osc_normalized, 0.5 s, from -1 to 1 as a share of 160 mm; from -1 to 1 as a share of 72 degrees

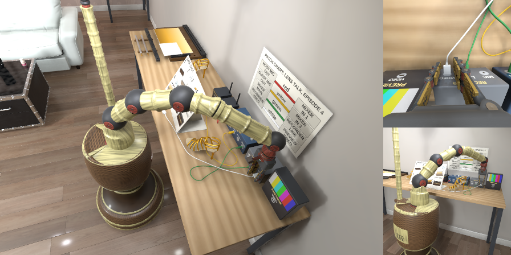R 739 -301 913, -1 -1 -100, -23 97 -1, 35. Base. Camera 300 -793 1854, 12 65 -75, 99 -9 8

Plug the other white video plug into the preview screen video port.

[-0.047, 0.008, 0.128, -0.023, -0.060, 0.005, 0.47, 0.000, 0.000, 0.000]
